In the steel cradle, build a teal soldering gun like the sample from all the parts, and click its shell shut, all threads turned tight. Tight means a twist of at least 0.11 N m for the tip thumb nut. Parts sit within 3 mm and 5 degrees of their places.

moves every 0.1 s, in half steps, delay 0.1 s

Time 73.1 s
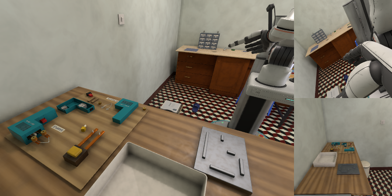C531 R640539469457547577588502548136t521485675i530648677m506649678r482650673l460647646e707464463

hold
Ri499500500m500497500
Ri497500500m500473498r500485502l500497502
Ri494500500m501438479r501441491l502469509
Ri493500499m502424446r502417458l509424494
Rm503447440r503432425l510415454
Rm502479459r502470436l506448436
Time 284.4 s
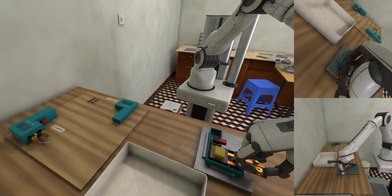C531 R581600308500600500405500532008t521545655i529585657m509563598r486559588l469557579e597487393

Rt496506499i504494499
Rt502507499i497493498
Rt506508498i495492497
Rt507506499i496494498
Ri497496498
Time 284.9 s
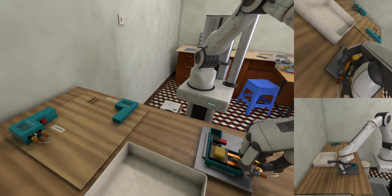C531 R581600309500600500405500532000t513553655i537576655m509563598r486559588l469557579e597487393

Rt506504498i496496498
Rt507503498i495497498
Rt509503497i495497497
Rt510504497i495497497
Rt509505497i495496497
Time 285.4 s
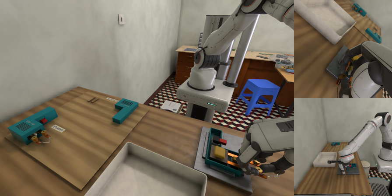C531 R581600308500600500405500532000t517551655i533579657m509563598r486559588l469557579e597487393

Rt508506497i496495497
hold
Rt503500500i499500500
Rt501497500i499503500
Rt501495500i499505500
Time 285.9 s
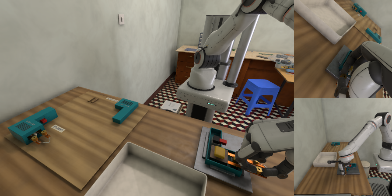C531 R581600308500600500405500532003t526548655i526582657m509563598r486559588l469557579e597487393

Rt498496499i501503499
Rt492499500i507501500
Rt487504500i511497500
Rt487506500i512494500
Rt492507500i506494500
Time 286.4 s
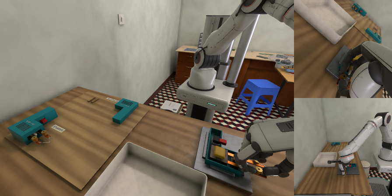C531 R581600309500600500405500532006t516547655i535584656m509563598r486559588l469557579e597487393

Rt499507499i500493499
Rt505508499i496493498
Rt506508498i495493497
Rt506505499i496496498
Rt506504498
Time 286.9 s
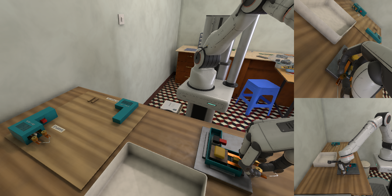C531 R581600308500600500405500532000t513554655i537576656m509563598r486559588l469557579e597487393

Rt507503498i496497498
Rt508503497i495497497
Rt509504497i495497497
Rt509505497i495496497
Rt508506497i495495497
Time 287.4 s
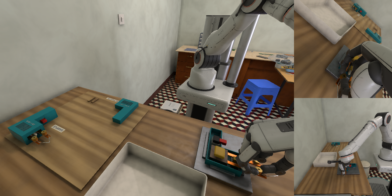C531 R581600309500600500405500532000t519550655i531580656m509563598r486559588l469557579e597487393

Rt507506497i497495497
hold
Rt502498500i499502500
Rt501495500i499505500
Rt500495500i500504500
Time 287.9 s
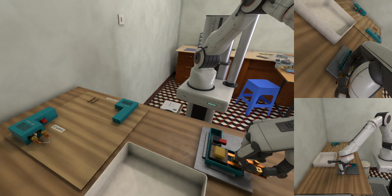C531 R581600309500600500405500532003t525549655i526582656m509563598r486559588l469557579e597487393

Rt495497500i505502500
Rt489502500i510498500
Rt486506500i512495500
Rt490507499i509494499
Rt497507499i503494499
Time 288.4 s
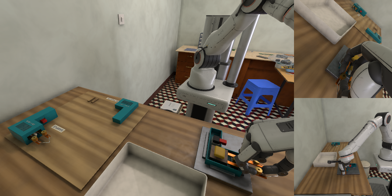C531 R581600308500600500405500532003t513548655i537582657m509563598r486559588l469557579e597487393

Rt503507499i497493498
Rt506508499i495492498
Rt506505499i496495498
Rt506504499i496496498
Rt507503498i496497498
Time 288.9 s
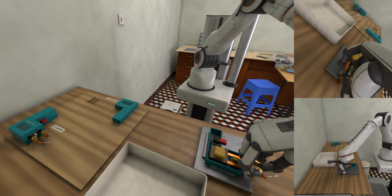C531 R581600309500600500405500532000t513554655i536576656m509563598r486559588l469557579e597487393

Rt507503498i495497498
Rt508503497i495497497
Rt509504497i495496497
Rt509505497i495496497
Rt509506497
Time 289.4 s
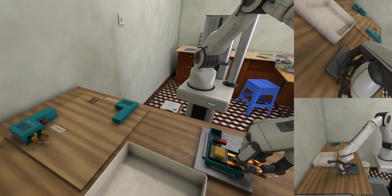C531 R580600309500600500405500532000t519550655i530580656m509563598r486559588l469557579e597487393

hold
Rt503499500i499501500
Rt502496500i499504500
Rt501495500i499504500
Rt497497499i502503499
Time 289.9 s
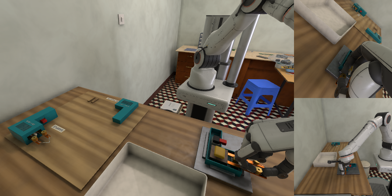C531 R581600309500600500405500532004t526548655i525583657m509563598r486559588l469557579e597487393

Rt491500500i508500500
Rt486504500i512496500
Rt487506500i511494500
Rt494507499i505494499
Rt501507499i499493498
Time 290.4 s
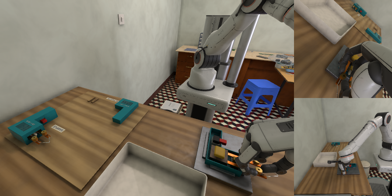C531 R581600308500600500405500532001t511550655i539581656m509563598r486559588l469557579e597487393

Rt506508499i496492498
Rt507505499i496494498
Ri496496498
Rt506504499
Rt507503498i496497497
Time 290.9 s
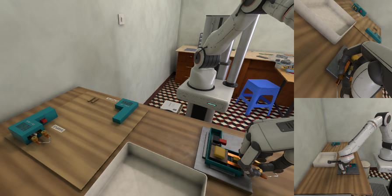C531 R581600309500600500405500532000t514554655i536577656m509563598r486559588l469557579e597487393

Rt508503498i495497498
Rt509503497i494497497
Rt510504497i495496497
Rt509505497i496495497
Rt508506497
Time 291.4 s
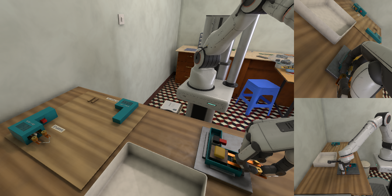C531 R580600309500600500405500532001t520550655i529581656m509563598r486559588l469557579e597487393

Rt504500500i498500500
Rt502497500i499502500
Rt501495500i499504500
Rt499496500i501503500
Rt493499500i506501500
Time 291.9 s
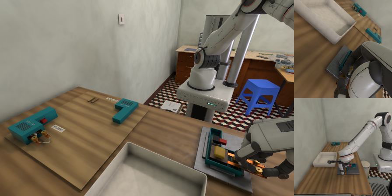C531 R581600308500600500405500532006t526546655i525584656m509563598r486559588l469557579e597487393

Rt488503500i511498500
Rt486506500i512495500
Rt491506499i507494499
Rt498507499i501493499
Rt504508499i496493498
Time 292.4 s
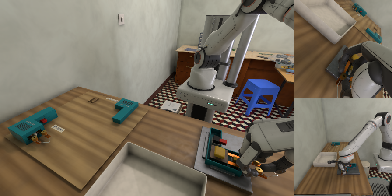C531 R581600308500600500405500532001t511550655i539581656m509563598r486559588l469557579e597487393

Rt506508499i495493498
Rt506505499
Rt506504499i497496498
Rt507503498i496496497
Rt508503497i495497497
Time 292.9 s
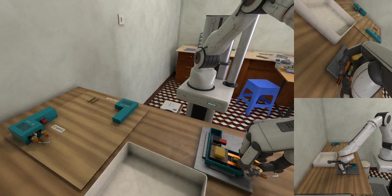C531 R581600309500600500405500532000t513554655i536577656m509563598r486559588l469557579e597487393

Rt509503497i495497497
Rt510504497i495496497
Rt509505497i495496497
Rt508506497
Rt506507497
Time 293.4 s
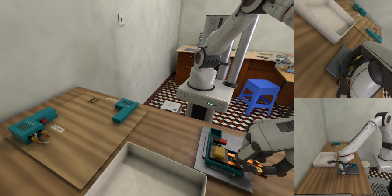C531 R580600308500600500405500532002t522549655i528581657m509563598r486559588l469557579e597487393

Rt502499500i499501500
Rt501496500i499504500
Rt500495500i500504500
Rt496497500i504503500
Rt490501500i509499500
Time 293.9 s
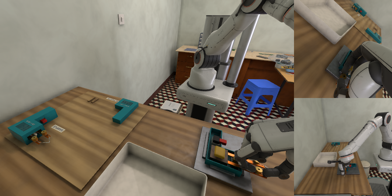C531 R581600309500600500405500532008t526545655i526585656m509563598r486559588l469557579e597487393

Rt486505500i512496500
Rt488506500i510494500
Rt495507499i504494499
Rt502507499i498493498
Rt506508498i495492497
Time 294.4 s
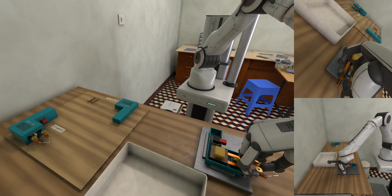C531 R581600309500600500405500532000t511552655i539579656m509563598r486559588l469557579e597487393

Rt507506499i495494498
Ri496496498
Rt506504498
Rt507504497i496497497
Rt509503497i495497497
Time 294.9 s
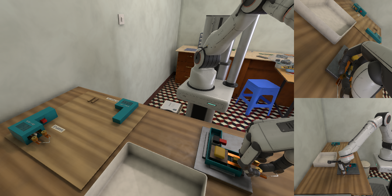C531 R581600308500600500405500532000t514553655i535577656m509563598r486559588l469557579e597487393

Rt509504497i494497497
Rt509505497i495496497
Rt508506497i496495497
Rt507506497
Rt503500500i498501500
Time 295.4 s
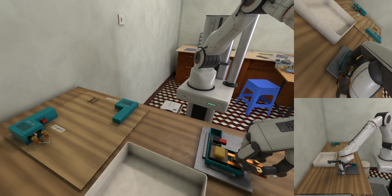C531 R581600309500600500405500532002t523549655i527581656m509563598r486559588l469557579e597487393

Rt502497500i500503500
Rt501495500i499505500
Rt498496499i501503499
Rt492499500i507501500
Rt487504500i512497500
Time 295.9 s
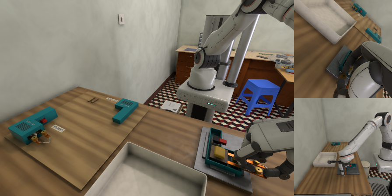C531 R581600308500600500405500532009t526545655i525586656m509563598r486559588l469557579e597487393

Rt487506500i512494500
Rt492507500i506493500
Rt500507499i500493499
Rt505508499i496492498
Rt506507498i495493497
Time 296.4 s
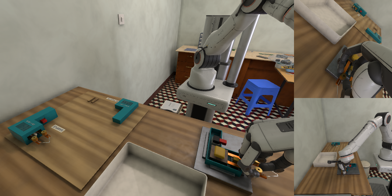C531 R581600308500600500405500532000t512553655i538577656m509563598r486559588l469557579e597487393

Rt506504499i496496498
Ri496497498
Rt507503498i496497497
Rt508503497i495497497
Rt509503497i495497497
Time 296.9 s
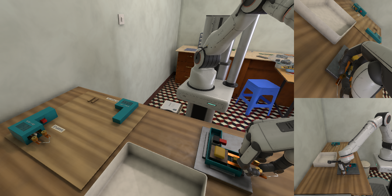C531 R581600309500600500405500532000t514553655i535578656m509563598r486559588l469557579e597487393

Rt509504497i495496497
Rt509505497i496495497
Rt508506497
hold
Rt503498500i499502500
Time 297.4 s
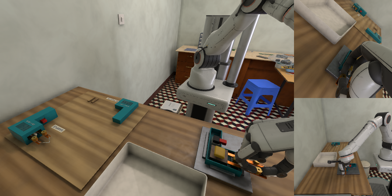C531 R580600309500600500405500532002t524549655i527581656m509563598r486559588l469557579e597487393

R501498502t502495500i499505500
Rt500495500
Rt494498500i504502500
Rt488502500i510498500
Rt486505500i513495500
